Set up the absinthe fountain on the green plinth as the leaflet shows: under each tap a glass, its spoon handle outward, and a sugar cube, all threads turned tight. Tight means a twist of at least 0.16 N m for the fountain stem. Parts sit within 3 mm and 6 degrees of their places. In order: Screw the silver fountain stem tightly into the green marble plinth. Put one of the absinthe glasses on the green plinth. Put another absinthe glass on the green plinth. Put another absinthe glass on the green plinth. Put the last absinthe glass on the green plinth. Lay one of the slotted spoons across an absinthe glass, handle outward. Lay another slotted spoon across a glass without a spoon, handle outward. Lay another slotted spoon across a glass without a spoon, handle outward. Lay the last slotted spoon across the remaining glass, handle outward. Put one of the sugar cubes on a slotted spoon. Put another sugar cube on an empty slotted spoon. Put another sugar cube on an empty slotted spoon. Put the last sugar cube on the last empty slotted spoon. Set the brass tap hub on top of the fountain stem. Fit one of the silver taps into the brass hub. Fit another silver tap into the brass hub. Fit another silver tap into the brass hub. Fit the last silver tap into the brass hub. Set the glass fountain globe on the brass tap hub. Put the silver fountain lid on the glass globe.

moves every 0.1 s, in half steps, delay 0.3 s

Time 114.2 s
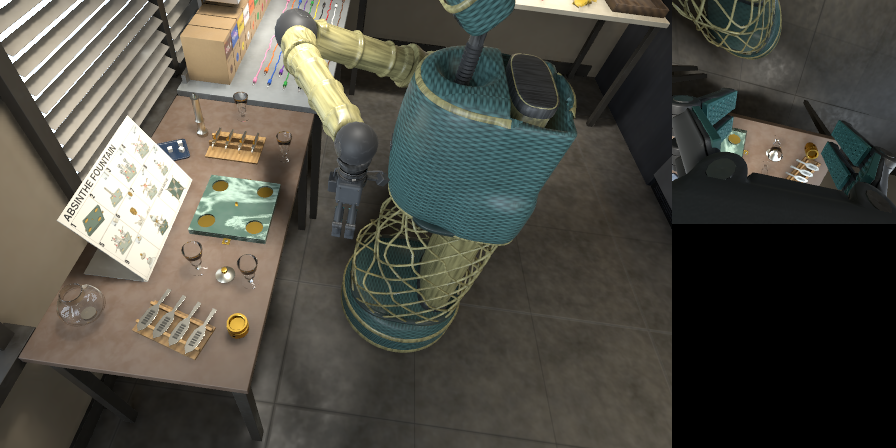C551 R521691408500600500486500401112e484638522

hold
B500500502
B500500508
B500500515
B500500523
R501500498 B500500531
B500500538
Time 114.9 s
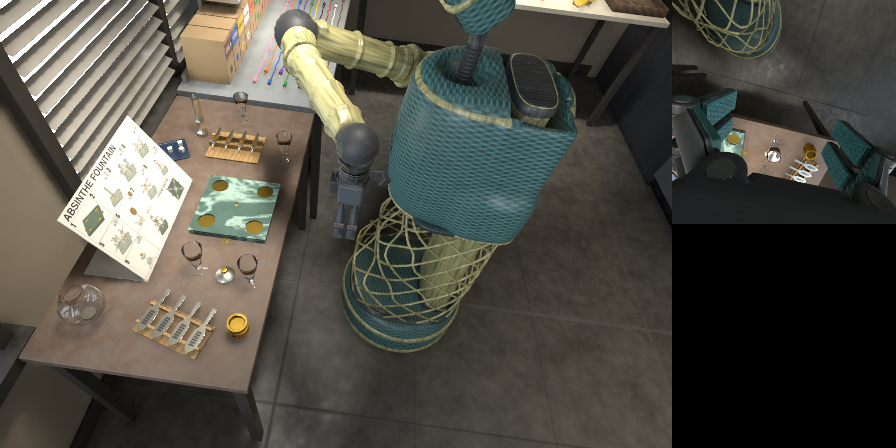C551 R523691406500600500488500401112e483638519

B500500545
R503500499 B500500551
B500500557
B500500563
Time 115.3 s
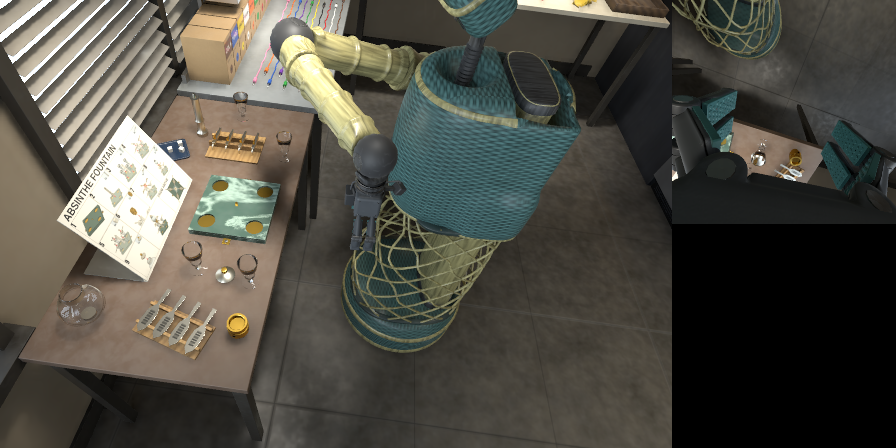C551 R536691395500600500501500400112e482638505

B500500568
B500500572
B500500575
B500500578
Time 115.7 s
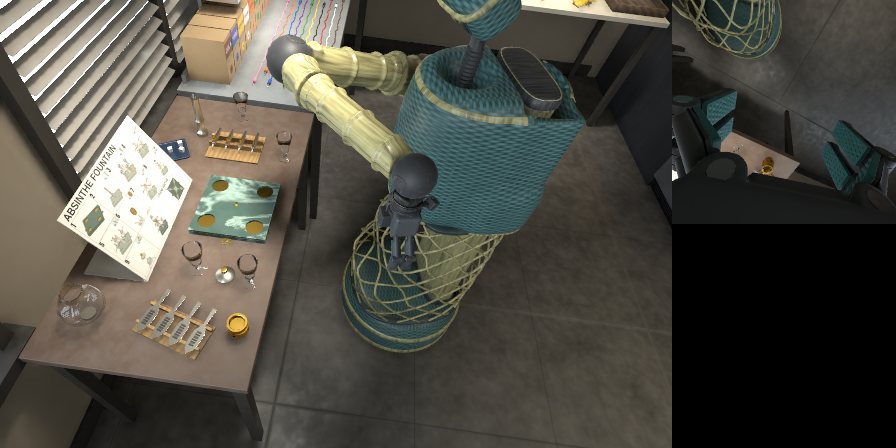C551 R554691384500600500518500402112e482638480

R503500499 B500500581
B500500583
B500500583
B500500584
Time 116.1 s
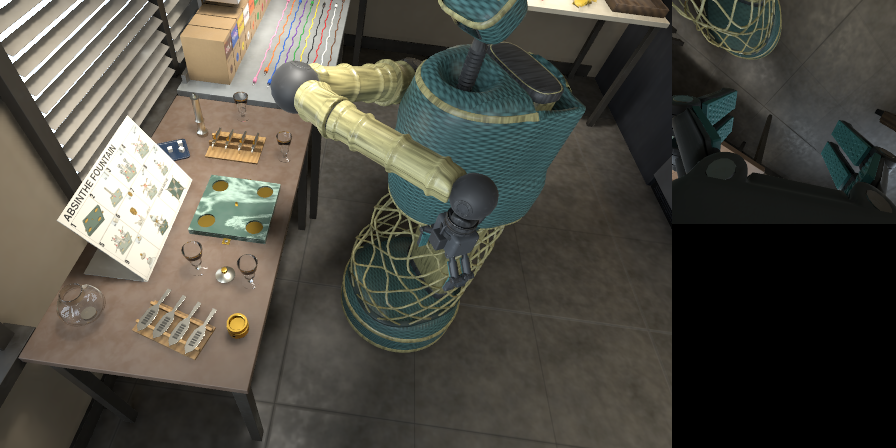C551 R582691374500600500541500409112e490638450

B500500583
B500500581
B500500580
B500500578
